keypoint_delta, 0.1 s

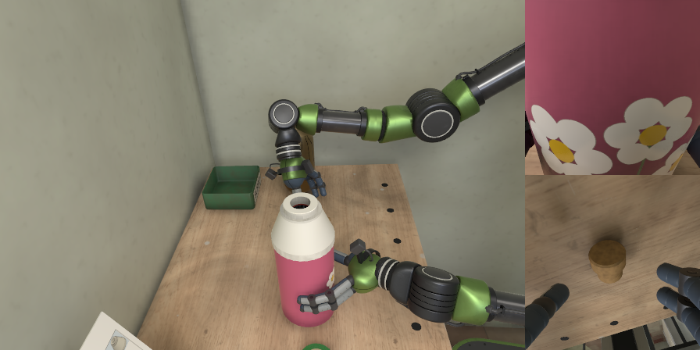R 63 608 783, 37 93 -2, 35 -12 93, 77, tips 0 -48 146, 12 47 147, -12 47 147. L 21 607 542, -98 19 11, 11 0 99, 104, tips 0 59 145, 12 -62 146, -12 -62 147. Camera 686, -6 54 84, 99 11 0

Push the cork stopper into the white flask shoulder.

R501524500505498495504497504t500500500i500500500m500500500 L501499500497500485501500515t500454496i500538500m500537499
